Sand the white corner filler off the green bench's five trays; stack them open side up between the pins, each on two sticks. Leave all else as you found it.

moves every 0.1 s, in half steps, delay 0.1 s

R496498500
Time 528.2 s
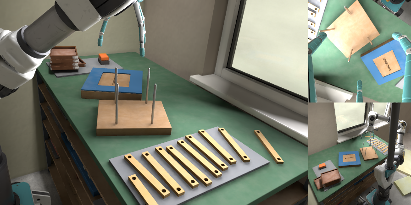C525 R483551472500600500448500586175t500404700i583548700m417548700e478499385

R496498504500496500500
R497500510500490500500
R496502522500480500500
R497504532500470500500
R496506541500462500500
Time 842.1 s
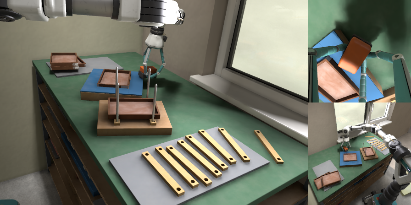C525 R503603542489599504545508411037t500459699i506516694m495516694e496516451

hold
hold
hold
R476496520502488498500
R453496540504476496500i489479492m512478491
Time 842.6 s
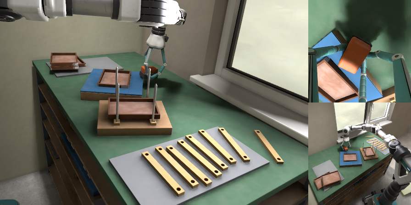C525 R503603542490599504544508411037t500459699i506516694m495516694e496516451

R436496546504476496500
R432496530
R451496488
R472498458
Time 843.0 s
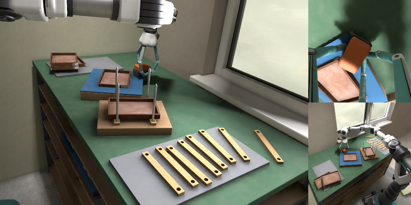C525 R494603549491600504554508417037t500459699i506516694m495516694e495518456

R508498473i487481492m512480492
R525496506
R511494529
R484496524
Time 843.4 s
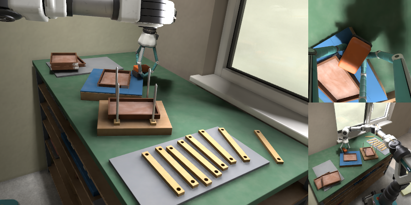C525 R495603547491600505554509417037t500459699i506516694m495516694e496517453

R471496487
R478496458
R508496473
R527496506
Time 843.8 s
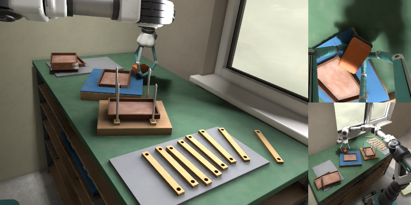C525 R493603545492600505554509416037t500460698i505516694m495516694e496517453

R511494529
R484496524
R469496487
R478498458
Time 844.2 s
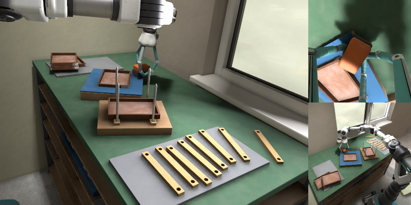C525 R494603549491599504555509417037t500460698i505516694m495516694e495518456

R510496473
R527496508
R511494531
R482496524
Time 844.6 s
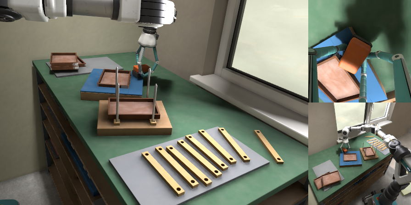C525 R495603546491599505554509417037t500460698i505516694m495516694e496517453

R469496487
R478496458
R510496473
R527496508
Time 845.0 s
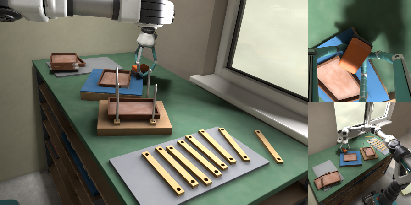C525 R493603545492600505554509416037t500460698i505516694m495516694e496517453

R511494529
R484496524
R471498487
R478498458
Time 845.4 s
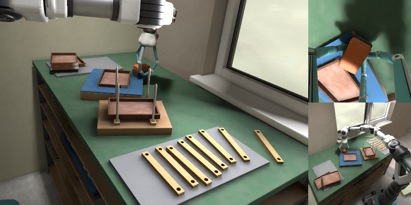C525 R494603549491599504555509417037t500460698i505516694m495516694e495518456

R510496473
R527494508
R511494529
R482496524
